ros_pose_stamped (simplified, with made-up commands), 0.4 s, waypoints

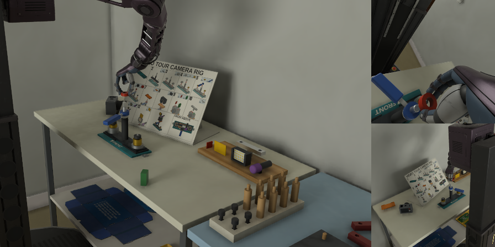R 334 -138 211, 0 0 -100, -49 87 0, 24, tips 12 20 104, 20 57 105, 5 57 105, -9 36 47, -18 35 43. Base. Camera -425 -1441 636, 59 73 -34, 78 -62 3
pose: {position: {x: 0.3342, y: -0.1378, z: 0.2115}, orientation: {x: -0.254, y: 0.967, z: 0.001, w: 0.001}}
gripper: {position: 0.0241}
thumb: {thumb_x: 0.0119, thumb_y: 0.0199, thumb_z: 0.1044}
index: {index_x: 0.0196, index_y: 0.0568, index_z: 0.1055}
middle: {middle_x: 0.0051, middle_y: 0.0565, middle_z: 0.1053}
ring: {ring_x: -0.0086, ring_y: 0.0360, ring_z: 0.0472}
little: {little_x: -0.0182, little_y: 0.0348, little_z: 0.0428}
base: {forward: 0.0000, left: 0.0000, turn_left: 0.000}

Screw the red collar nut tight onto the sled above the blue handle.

pose: {position: {x: 0.3329, y: -0.1394, z: 0.2115}, orientation: {x: -0.254, y: 0.967, z: 0.002, w: 0.002}}
gripper: {position: 0.0102}
thumb: {thumb_x: 0.0149, thumb_y: 0.0359, thumb_z: 0.1004}
index: {index_x: 0.0186, index_y: 0.0479, index_z: 0.1032}
middle: {middle_x: 0.0050, middle_y: 0.0488, middle_z: 0.1023}
ring: {ring_x: -0.0089, ring_y: 0.0354, ring_z: 0.0469}
little: {little_x: -0.0177, little_y: 0.0341, little_z: 0.0434}
base: {forward: -0.0002, left: -0.0010, turn_left: 0.001}
